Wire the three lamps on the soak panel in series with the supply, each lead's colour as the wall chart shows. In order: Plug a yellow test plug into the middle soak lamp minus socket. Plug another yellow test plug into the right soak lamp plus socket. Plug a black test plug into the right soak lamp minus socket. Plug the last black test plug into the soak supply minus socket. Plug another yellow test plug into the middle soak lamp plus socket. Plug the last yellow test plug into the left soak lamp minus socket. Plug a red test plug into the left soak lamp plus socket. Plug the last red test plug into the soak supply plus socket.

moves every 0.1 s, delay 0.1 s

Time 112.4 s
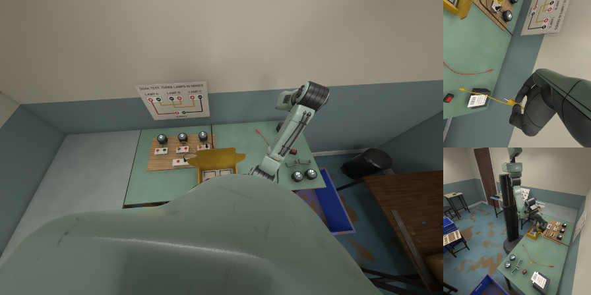C560 R580624377569562538433535565000t522542629i525566631m509554575r486552567e534642296

R468465512509504500500
R465467511509505500500
R462469509509505500500
R459471506509504500500
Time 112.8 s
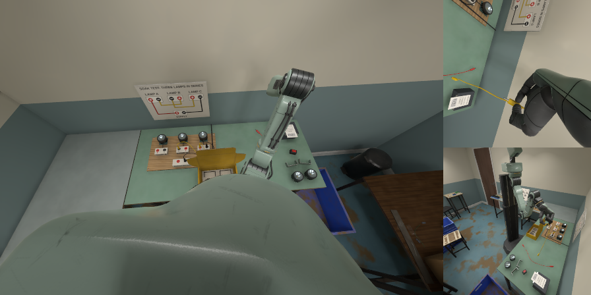C560 R566608382572557541438526574000t522542629i525566631m509554575r486552567e527639303

R456475504508503500500
R454478503508503500500t501507498m500500501
R452482501507504501500
R450485499506504502500
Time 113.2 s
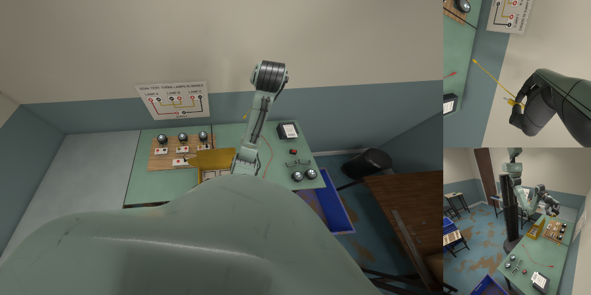C560 R549598384574552543441517579000t522542629i525566631m509554575r486552567e518639307

R448487499505503502500i502490493
R448490498505502502500t501509496i502489492
R448493496504502502500t501511495i503488491
R448495496504502503500t501509497i502489493
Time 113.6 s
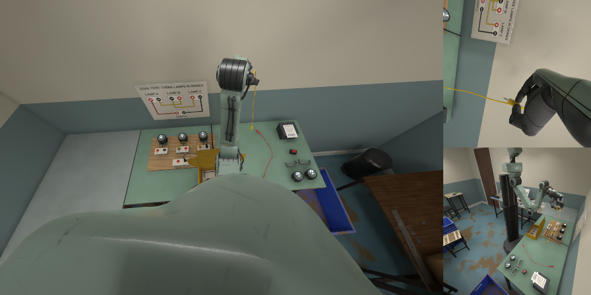C560 R523592383574551544445507583000t523542629i525566631m509554576r486552567e498639309

R447495496503502503500t501511496i503488492
R447497495502502503500t501512495i503486491
R447498494502501504500t502514493i504485489
R447499493502501504500t502515493i503483488
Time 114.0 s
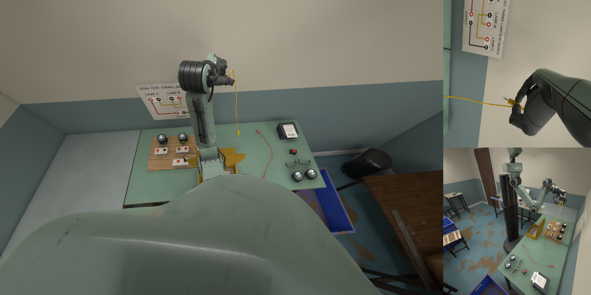C560 R499591381573553544448501585000t523542629i525566631m509554576r486552567e481638307

R448500493502501504500
R448500492502501504500
R448501491501501504500
R448501490501500504500
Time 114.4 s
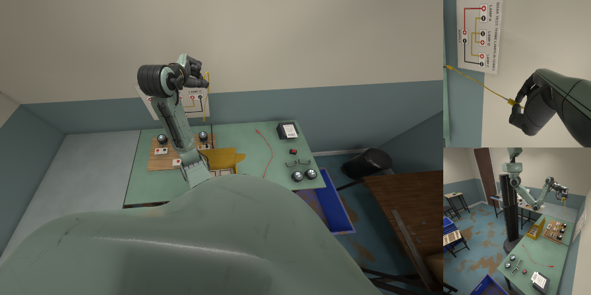C560 R475591378570556544450495586000t523542629i525565631m509554576r486552567e466637302

R448501489502500503500
R448502488502501503500
R449503486502501503500
R450503484502500503500
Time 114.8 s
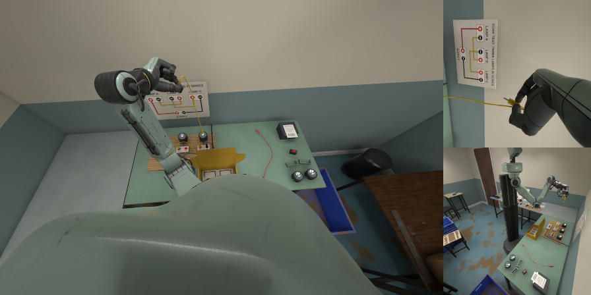C560 R452591373568558545451490587000t523542629i525565631m509554576r486552567e453635294

R451503482502500503500
R453503479502501503500
R454502476502501503500
R455502474503500503500
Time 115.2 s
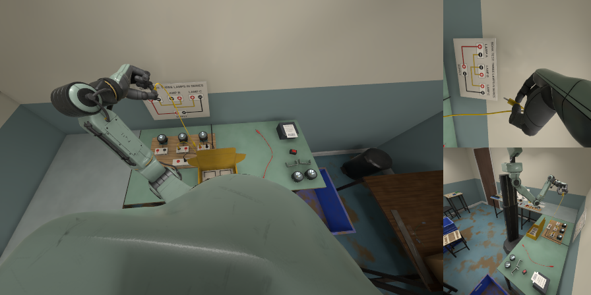C560 R433593365566559546453486587000t523542629i525565631m509554576r486552567e445634287

R457501472503500503500
R458499471502500503500
R457496471502500503500
R457494472503500503500
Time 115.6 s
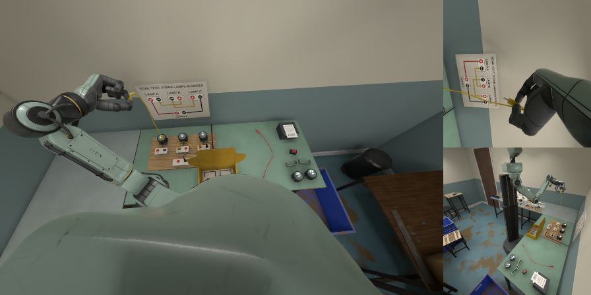C560 R410593352564560548454480586000t523542629i525565631m509554576r486552567e434630275

R457494471503500503500
R458494470503500503500
R461496468503500503500
R464498467503500503500
